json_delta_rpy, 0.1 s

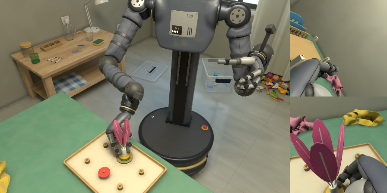R 688 -86 798, 50 44 -74, 65 -76 -1, 6, tips 18 31 125, 16 59 125, 7 45 63, -11 43 56, -22 42 50. L 532 217 1086, 55 -83 4, -83 -55 6, 96, tips 15 12 123, 21 -106 124, 4 -106 125, -13 -107 122, -28 -104 102. Camera 1173 157 1446, -76 -25 -61, -31 95 -1

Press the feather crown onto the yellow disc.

{"right": {"position": {"x": -3.6, "y": -2.5, "z": 5.4}, "grip": 0.12, "thumb": {"thumb_x": -0.1, "thumb_y": -2.2, "thumb_z": 0.1}, "index": {"index_x": 0.0, "index_y": 2.7, "index_z": 0.0}}}
